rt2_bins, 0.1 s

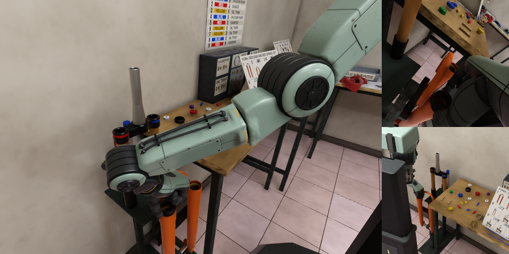R 518 201 138, 0 0 -100, -25 -97 0, 26, tips 19 25 149, 19 86 150, 8 54 76, -14 51 67. Base. Camera 300 551 622, 35 -80 -48, -91 -42 3

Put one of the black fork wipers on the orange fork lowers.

0 128 128 126 128 128 128 231 128 128 128 128 128 128 128 128 128 128 128 128 128 128 128
